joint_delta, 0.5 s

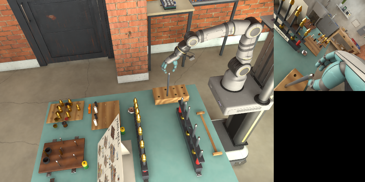R joints -7 -3 -6 103 -1 43 1, 497 15 270, -1 0 -100, 100 0 -1, 34, tips 13 17 105, 20 63 105, 5 63 105. Torso joints 550. Base. Camera 755 892 1070, -5 -68 -73, -99 12 -5

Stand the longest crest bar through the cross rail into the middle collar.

R502527501610502359500496t500501500i500498500m500498500 B500500500
